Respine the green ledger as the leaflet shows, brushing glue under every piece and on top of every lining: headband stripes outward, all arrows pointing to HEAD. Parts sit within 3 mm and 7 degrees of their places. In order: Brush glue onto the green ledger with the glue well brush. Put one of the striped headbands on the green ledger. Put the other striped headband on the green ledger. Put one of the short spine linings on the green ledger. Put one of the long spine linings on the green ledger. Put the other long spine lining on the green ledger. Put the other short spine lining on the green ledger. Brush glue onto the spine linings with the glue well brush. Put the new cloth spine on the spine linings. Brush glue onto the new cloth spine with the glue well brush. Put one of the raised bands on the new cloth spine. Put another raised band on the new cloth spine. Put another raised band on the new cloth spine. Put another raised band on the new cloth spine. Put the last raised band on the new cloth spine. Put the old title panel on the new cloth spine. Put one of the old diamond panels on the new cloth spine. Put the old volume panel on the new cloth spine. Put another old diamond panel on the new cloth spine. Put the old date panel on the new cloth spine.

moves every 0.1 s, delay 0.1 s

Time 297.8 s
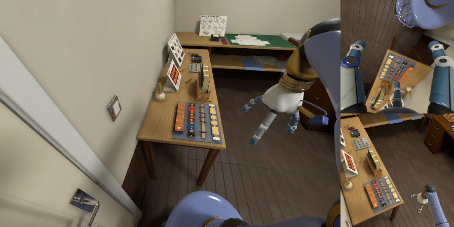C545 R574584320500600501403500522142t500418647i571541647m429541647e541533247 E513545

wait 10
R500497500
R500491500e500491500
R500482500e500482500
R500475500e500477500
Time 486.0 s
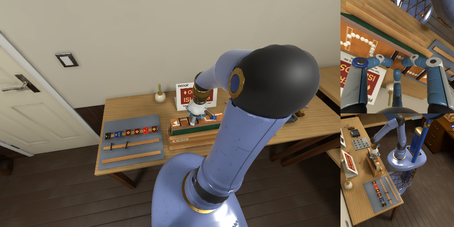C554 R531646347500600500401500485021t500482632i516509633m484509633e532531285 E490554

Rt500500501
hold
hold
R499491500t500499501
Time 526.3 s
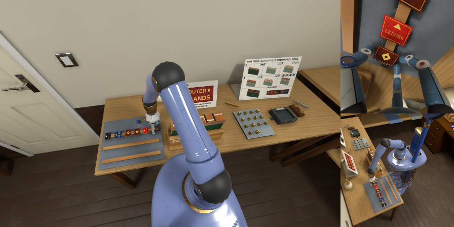C554 R472693367500600500496500600045t500437647i512507647m488507647e497564327 E490554

hold
Rt500505501
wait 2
Rt500502500
hold
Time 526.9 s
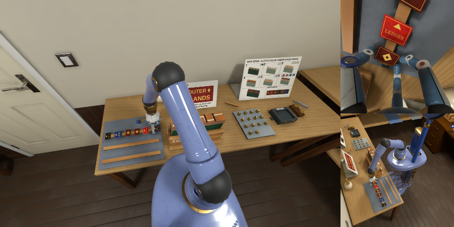C554 R472693367500600500496500600042t500441648i512507647m488507647e497564327 E490554

hold
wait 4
R500498500
R500493500
R500486500
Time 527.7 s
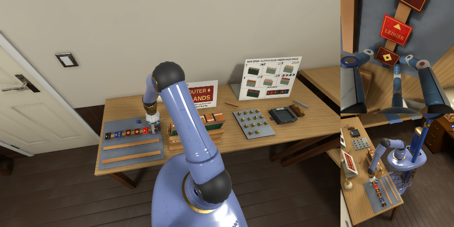C554 R472692367500600500496500600042t500442648i512507647m488507647e497564327 E490554

R501478500
R502473499
R503471499
R503471498
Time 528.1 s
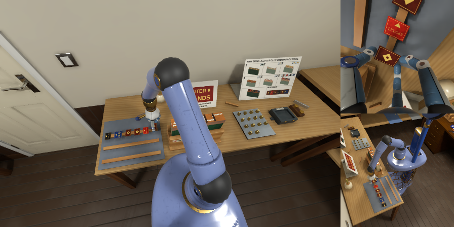C554 R472683366500600500496500600042t500442648i512507647m488507647e500559323 E490554

R503471498
R503472498
R505472498
R506472498500499500500
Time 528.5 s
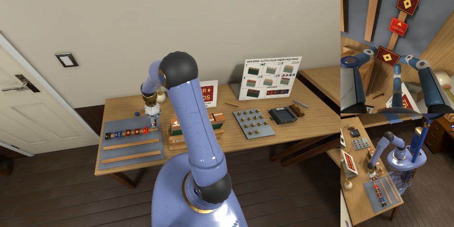C554 R474671366500600500496500600042t500442648i512507647m488507647e504552318 E490554

R507472497
R507472496
R508473496499499500500
R509473495
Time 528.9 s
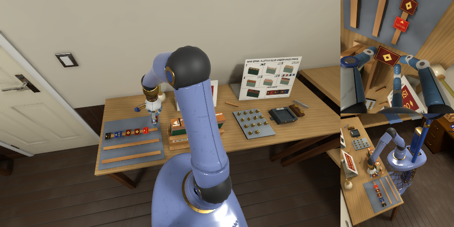C554 R477659364500600501495499600042t500442648i512507647m488507647e508545311 E490554

R510474495
R511474494500499499500
R513475494
R514476493499498500500
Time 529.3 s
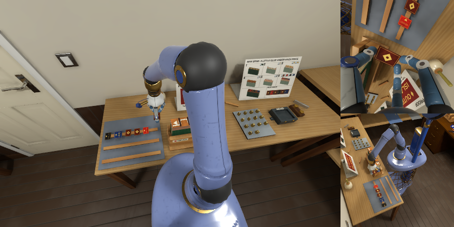C554 R481648362500600501493499600042t500442648i512507647m488507647e513540304 E490554

R516478491
R518481490499498500500
R521485489500498500500
R523489488500498499500
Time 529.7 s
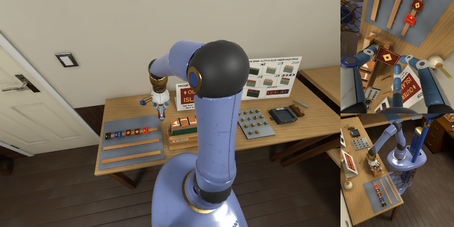C554 R488640358499600500490500600042t500442648i512507647m488507647e518536297 E490554

R525493487500498499500
R525497487499498500500
R526499487499498500500
R524501487500498500500
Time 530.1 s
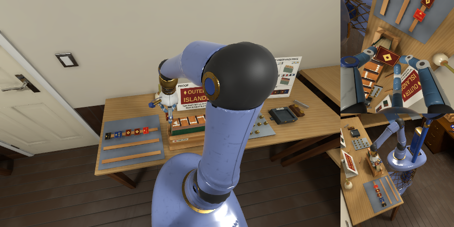C554 R498638353499600500487500599042t500442648i512507647m488507647e523533289 E490554

R518507490500498499500
R511512494
R505510498
hold
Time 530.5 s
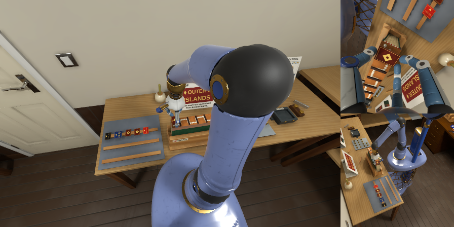C554 R505641349500600500485500599042t500442648i512507647m488507647e525532285 E490554

hold
hold
R499503500
R499506500
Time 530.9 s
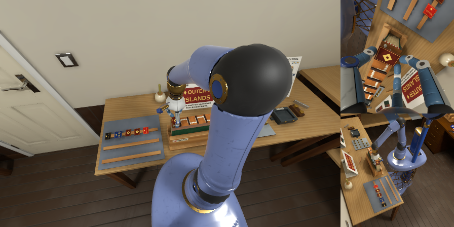C554 R505641349500600500485500599042t500442648i512507647m488507647e525532286 E490554

R500508500
R500507501
hold
R500501500
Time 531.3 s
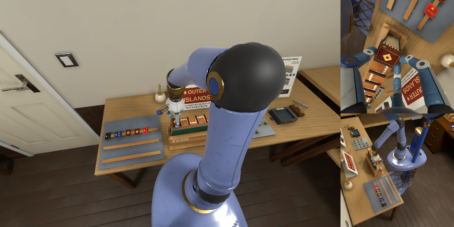C554 R505644349500600500485500599042t500442648i512507647m488507647e524532288 E490554

hold
hold
R501500500
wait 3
Rt500496500i501501500m499500500
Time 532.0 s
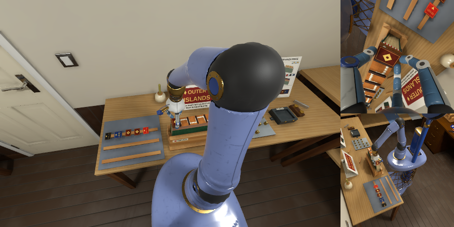C554 R505644349500600500485500599042t500442648i512507647m488507647e524532288 E490554

hold
Rt500497499
Rt500498499i501501500m499501500
Rt500498499i501501500m499501500
Rm499501500
